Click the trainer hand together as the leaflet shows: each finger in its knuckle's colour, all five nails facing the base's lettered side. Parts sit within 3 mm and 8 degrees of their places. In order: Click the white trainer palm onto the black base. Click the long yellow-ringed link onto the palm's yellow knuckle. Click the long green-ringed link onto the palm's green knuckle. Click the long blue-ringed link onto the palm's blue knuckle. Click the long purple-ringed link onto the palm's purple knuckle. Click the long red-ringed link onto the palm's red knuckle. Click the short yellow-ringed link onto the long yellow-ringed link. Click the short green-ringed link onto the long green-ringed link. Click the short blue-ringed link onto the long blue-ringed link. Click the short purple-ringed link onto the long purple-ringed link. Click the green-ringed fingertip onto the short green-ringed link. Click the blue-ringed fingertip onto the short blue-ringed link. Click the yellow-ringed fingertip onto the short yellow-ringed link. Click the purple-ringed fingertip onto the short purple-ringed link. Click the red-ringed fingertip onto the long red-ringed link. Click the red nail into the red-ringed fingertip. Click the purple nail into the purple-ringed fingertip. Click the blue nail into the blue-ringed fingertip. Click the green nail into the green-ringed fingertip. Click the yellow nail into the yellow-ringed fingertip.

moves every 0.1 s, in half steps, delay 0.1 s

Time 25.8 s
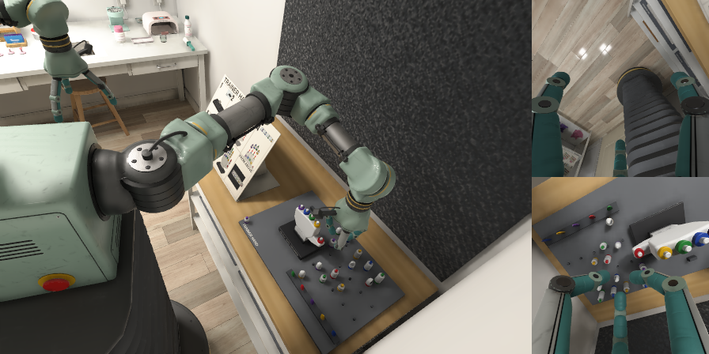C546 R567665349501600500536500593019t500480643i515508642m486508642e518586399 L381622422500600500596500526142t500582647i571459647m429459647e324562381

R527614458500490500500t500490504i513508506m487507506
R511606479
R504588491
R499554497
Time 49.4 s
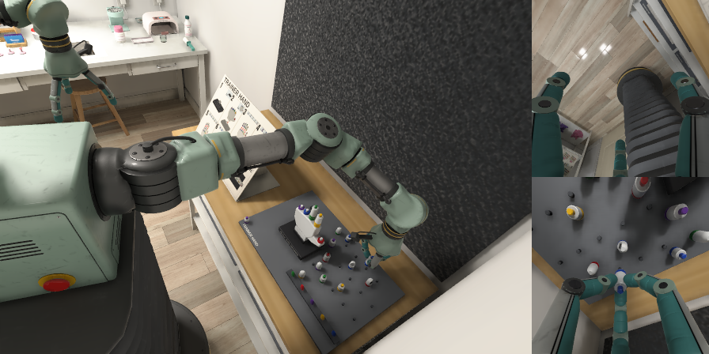C546 R596686350500600500548500588010t500487644i511507644m488507644e538601376 L381622422500600500596500526142t500582647i571459647m429459647e323563381

R427388536
R426390538
R424390537
R424392537
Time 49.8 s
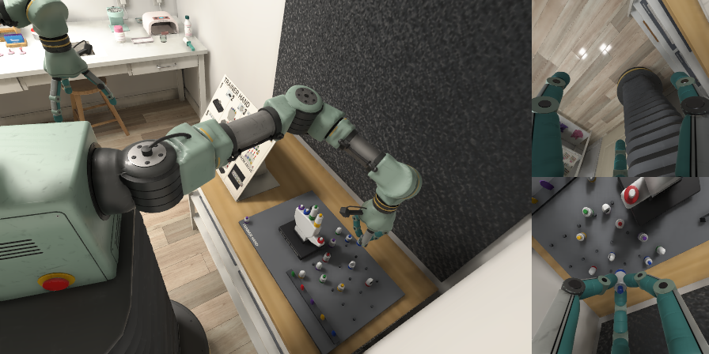C546 R584668357501600500548499588010t500487644i511507644m488507644e527593390 L381622423500600500596500526142t500582647i571459647m429459647e323563381

R422392536
R421394537501498503500
R417396540
R411406543e410432547
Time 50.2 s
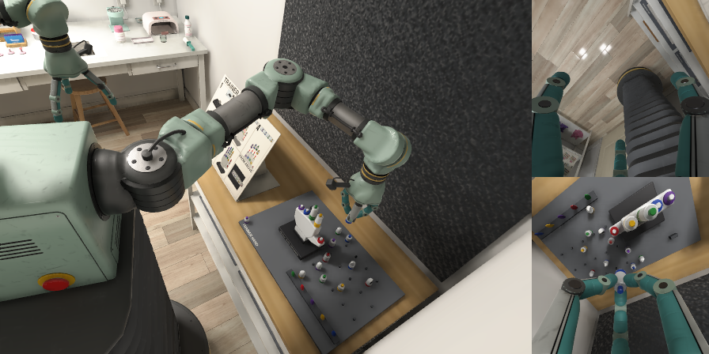C546 R572650363501600500547499588010t500487644i511507644m488507644e516583401 L381622422500600500596500526142t500582647i571459647m429459647e323563381

R404422545e400442548
R398458548e395468549
R398500548e397502550
R419552538
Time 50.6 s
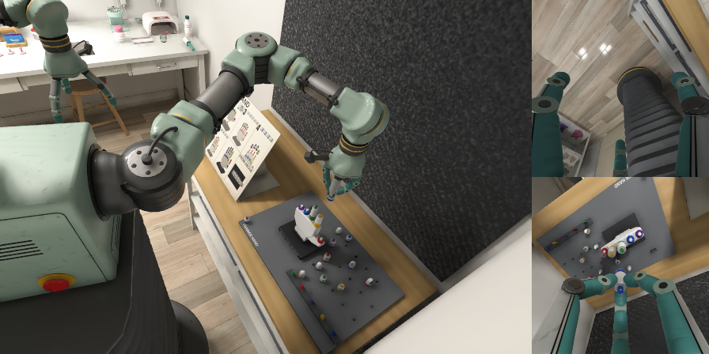C546 R554639373501600501547499588010t500487644i511507644m488507644e496573411 L381622422500600500596500526142t500582647i571459647m429459647e324563381

R446590525
R475598510
R492586502
R498552496
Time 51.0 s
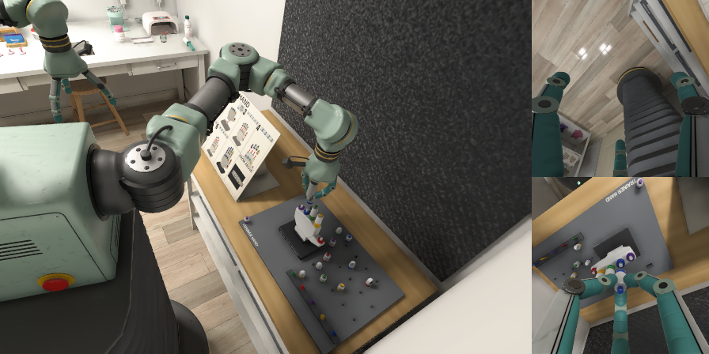C546 R547653376500600500547500588010t500487644i511507644m488507644e490582415 L381622423500600500596500526142t500582647i571459647m429459647e324563381

R498524496
hold
hold
hold
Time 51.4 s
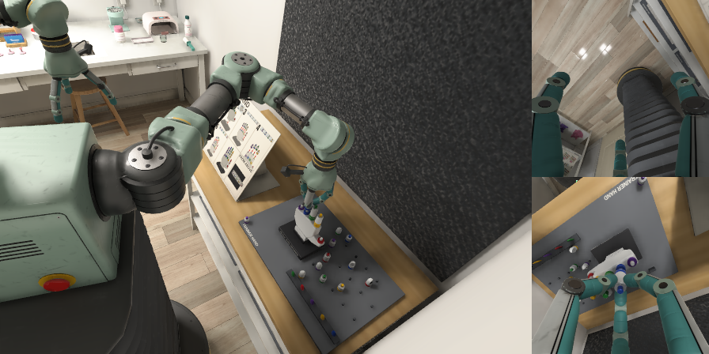C546 R547658376500600500547500588010t500487644i511507644m488507644e491587415 L381622422500600500596500526142t500582647i571459647m429459647e324563381

Rm534478467
hold
hold
R500496496
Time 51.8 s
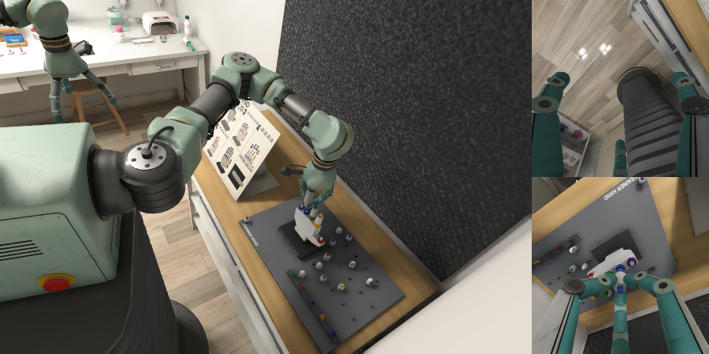C546 R547658376500600500547500588010t500487644i511507644m488507644e491587415 L381622422500600500596500526142t500582647i571459647m429459647e324563381

R500496496
hold
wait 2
R498500499
R496502500499500497500
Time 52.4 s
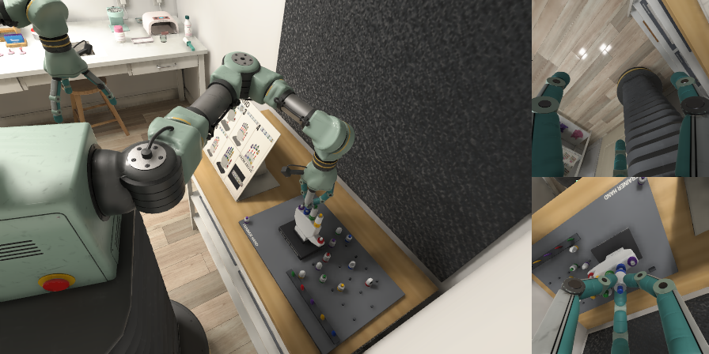C546 R547658376500600500547500588010t500487644i511507644m488507644e491587415 L381622422500600500596500526142t500582647i571459647m429459647e324563381

R496504500
R497502498
R499502497
R501502498
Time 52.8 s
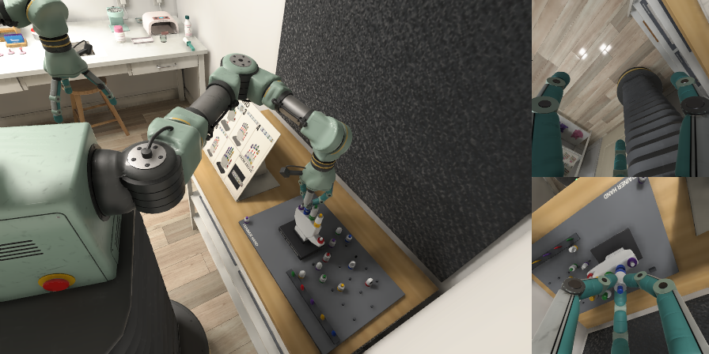C546 R547659376501600500547500588010t500487644i511507644m488507644e490589415 L381622422500600500596500526142t500582647i571459647m429459647e324563381

R502506497
R501508498
R499510497
R499510497
